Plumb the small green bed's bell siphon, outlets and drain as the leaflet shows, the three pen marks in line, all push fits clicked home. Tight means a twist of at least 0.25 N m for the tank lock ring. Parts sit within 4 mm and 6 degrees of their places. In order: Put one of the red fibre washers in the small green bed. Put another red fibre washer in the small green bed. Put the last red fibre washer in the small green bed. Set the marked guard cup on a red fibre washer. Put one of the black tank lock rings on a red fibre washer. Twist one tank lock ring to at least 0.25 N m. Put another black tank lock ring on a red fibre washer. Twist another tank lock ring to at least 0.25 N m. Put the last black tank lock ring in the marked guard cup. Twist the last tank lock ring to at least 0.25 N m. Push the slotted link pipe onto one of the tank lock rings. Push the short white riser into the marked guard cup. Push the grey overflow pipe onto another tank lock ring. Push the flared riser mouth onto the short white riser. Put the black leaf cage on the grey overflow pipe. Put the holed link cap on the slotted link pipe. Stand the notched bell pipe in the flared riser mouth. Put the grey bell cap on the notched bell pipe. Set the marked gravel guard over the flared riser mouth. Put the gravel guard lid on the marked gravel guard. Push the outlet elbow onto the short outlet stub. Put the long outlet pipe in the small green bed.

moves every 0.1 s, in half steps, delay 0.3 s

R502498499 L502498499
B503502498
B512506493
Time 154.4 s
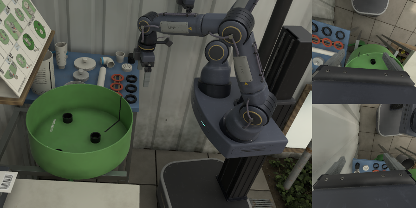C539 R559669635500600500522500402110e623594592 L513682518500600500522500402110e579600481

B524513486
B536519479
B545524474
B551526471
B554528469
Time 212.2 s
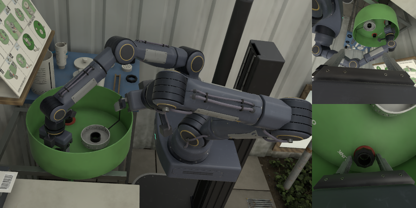C539 R440740458500600500599500487070e490647509 L507644429474573563408500461110e600616396

R501498502500394500500
R501498502500396500500
R501498502500394500500
R502498501500392500500
R502498501500394500500
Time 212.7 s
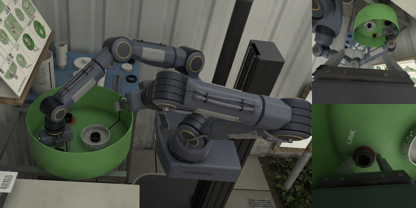C539 R440740458500600500574500567070e487650512 L507644429474573563408500461110e600616396

R501498502500416500500e490514514
R501498502500458500500
hold
hold
hold
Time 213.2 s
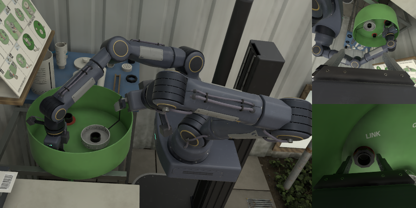C539 R440740458500600501506499600070e485653515 L507644429474573563408500461110e600616396

R502500501500500500472
hold
hold
hold
hold
hold
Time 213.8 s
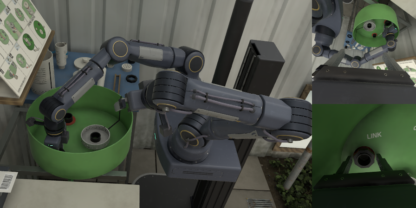C539 R440740458500600501505499600068e485653515 L507644429474573563408500461110e600616396

hold
hold
R501498502498524501500
R501498502498564501500
R502498501498594501500
R502496501498608501500
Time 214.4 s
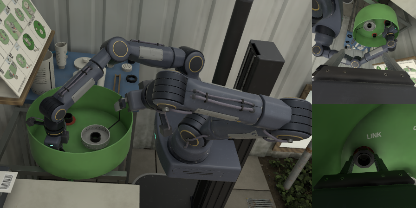C539 R440740458500600501512499599055e485653515 L507644429474573563408500461110e600616396

R502496501499608502500
R502496501499606502500
R502496501499606502500
R502496501499606502500
R502496501499606502500
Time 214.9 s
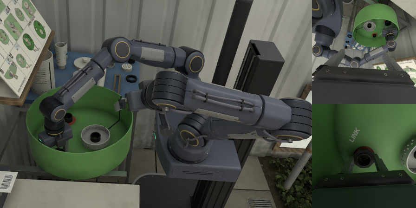C539 R440740458501600500591499541055e487650512 L507644429474573563408500461110e600616396

R502496501499604502500
R502496501499606502500
R500496500501606502500
R500496500501606502500
R499496502501608502500
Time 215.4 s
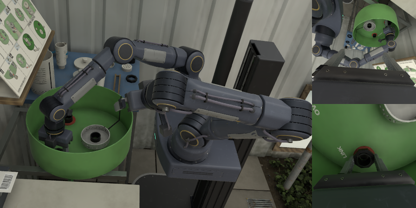C539 R440740458501600500590499456055e490648508 L507644429474573563408500461110e600617396

R499496502502608501500
R499496502502604501500
R499496502502604501500
R499494502502606501500
R499494502502608501500
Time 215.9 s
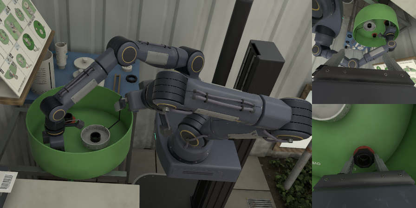C539 R440740458500600499512499401055e493646504 L508644429474573563408500461110e600616396

R501494502502606501500
R501494502502608501500
R501494502502608501500
R501494502502606501500
R501494502500608500500
